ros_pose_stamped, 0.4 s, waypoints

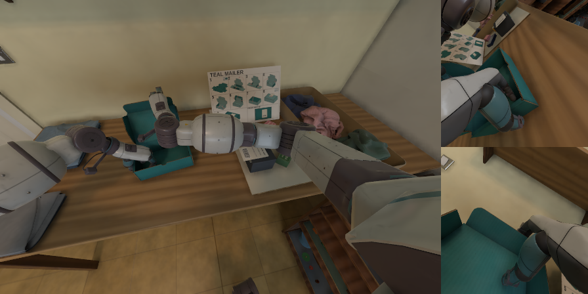R 869 -29 185, 75 -8 -65, 65 -6 76, 95, tips 21 0 153, 30 116 154, 6 116 155. L 699 126 26, 18 11 -98, 6 99 12, 27, tips 22 -21 153, 23 -84 153, 9 -54 90. Base. Camera 215 -33 591, 60 -27 -76, -42 -91 0
right_pose: {position: {x: 0.8694, y: -0.0287, z: 0.1852}, orientation: {x: 0.672, y: 0.612, z: 0.276, w: 0.312}}
right_gripper: {position: 0.0955}
right_thumb: {thumb_x: 0.0209, thumb_y: 0.0002, thumb_z: 0.1535}
right_index: {index_x: 0.0297, index_y: 0.1160, index_z: 0.1542}
right_middle: {middle_x: 0.0057, middle_y: 0.1162, middle_z: 0.1545}
left_pose: {position: {x: 0.6988, y: 0.1261, z: 0.0256}, orientation: {x: 0.034, y: 0.994, z: 0.057, w: 0.090}}
left_gripper: {position: 0.0275}
left_thumb: {thumb_x: 0.0223, thumb_y: -0.0212, thumb_z: 0.1535}
left_index: {index_x: 0.0228, index_y: -0.0845, index_z: 0.1529}
left_middle: {middle_x: 0.0087, middle_y: -0.0538, middle_z: 0.0898}
base: {forward: 0.0000, left: 0.0000, turn_left: 0.000}

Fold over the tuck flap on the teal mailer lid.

right_pose: {position: {x: 0.8404, y: -0.0364, z: 0.2602}, orientation: {x: 0.709, y: 0.644, z: 0.191, w: 0.215}}
right_gripper: {position: 0.0958}
right_thumb: {thumb_x: 0.0210, thumb_y: -0.0005, thumb_z: 0.1534}
right_index: {index_x: 0.0297, index_y: 0.1165, index_z: 0.1543}
right_middle: {middle_x: 0.0057, middle_y: 0.1167, middle_z: 0.1546}
left_pose: {position: {x: 0.6981, y: 0.1301, z: 0.0243}, orientation: {x: 0.037, y: 0.993, z: 0.070, w: 0.086}}
left_thumb: {thumb_x: 0.0214, thumb_y: -0.0245, thumb_z: 0.1526}
left_index: {index_x: 0.0218, index_y: -0.0900, index_z: 0.1546}
left_middle: {middle_x: 0.0087, middle_y: -0.0547, middle_z: 0.0906}
base: {forward: -0.0002, left: 0.0000, turn_left: 0.000}
